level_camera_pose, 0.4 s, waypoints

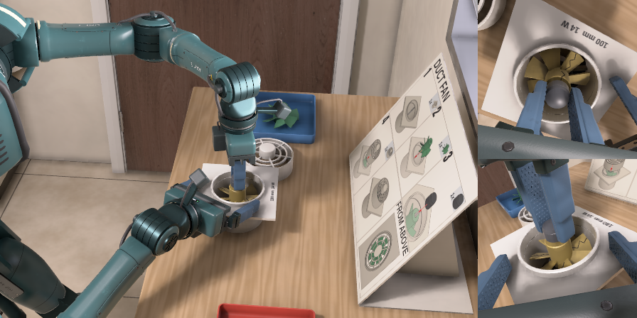R -16 862 1012, 54 28 79, 82 0 -57, 110. L 5 846 1040, 1 100 0, 14 0 -99, 25. Base. Camera 941, 0 61 79, 100 -1 0
R496716503554528579582500443110 L501712510501600500514500401025 B500500500

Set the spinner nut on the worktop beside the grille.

R496719503554533578582500443110 L501712510500600501587500451000
